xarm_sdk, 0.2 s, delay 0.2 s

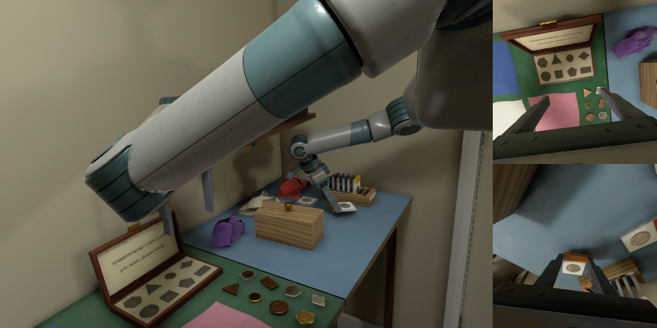R 498 -460 43, -33 -33 -89, 67 -74 3, 59. L 614 122 216, 0 0 -100, 0 -100 0, 128. Base. Camera 8 659 589, 59 -75 -30, -80 -60 -8
right.set_servo_cartesian([497.6, -460.0, 42.8, 178.3, 27.3, 41.3])
right.set_gripper_position(393)
left.set_servo_cartesian([614.5, 122.0, 216.5, -180.0, 0.1, 0.0])
left.set_gripper_position(850)
base.move(0.0, 0.0, 0.0)

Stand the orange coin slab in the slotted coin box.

right.set_servo_cartesian([454.2, -477.9, 76.9, 174.2, 11.4, 33.8])
right.set_gripper_position(355)
left.set_servo_cartesian([614.3, 121.7, 216.6, -179.9, 0.1, 0.0])
base.move(-0.1, 0.0, 0.0)
